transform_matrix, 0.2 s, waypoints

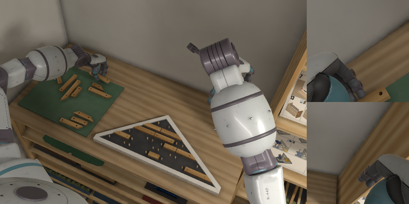R 716 61 569, 0 0 -100, 100 0 0, 119, tips 21 -14 152, 30 130 154, 6 130 155. L 656 797 53, 0 1 -100, -93 -38 0, 19, tips 21 -37 153, 34 -75 155, 9 -77 155. Base. Camera 54 -342 1391, 41 48 -78, 78 -62 3
right matrix: 0.000 1.000 0.000 0.716 1.000 0.000 0.003 0.061 0.003 0.000 -1.000 0.569; gripper: 0.119; thumb: 0.021 -0.014 0.152; index: 0.030 0.130 0.154; middle: 0.006 0.130 0.155
left matrix: 0.377 -0.926 -0.002 0.656 -0.926 -0.377 0.007 0.797 -0.007 -0.001 -1.000 0.053; gripper: 0.019; thumb: 0.021 -0.037 0.153; index: 0.034 -0.075 0.155; middle: 0.009 -0.077 0.155
base: 0.000 0.000 0.000

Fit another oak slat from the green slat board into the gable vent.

right matrix: 0.001 1.000 0.000 0.716 1.000 -0.001 0.000 0.061 0.000 0.000 -1.000 0.569
left matrix: 0.366 -0.931 -0.007 0.653 -0.931 -0.366 0.003 0.761 -0.005 0.005 -1.000 0.073; gripper: 0.005; thumb: 0.022 -0.041 0.152; index: 0.033 -0.073 0.154; middle: 0.009 -0.075 0.154
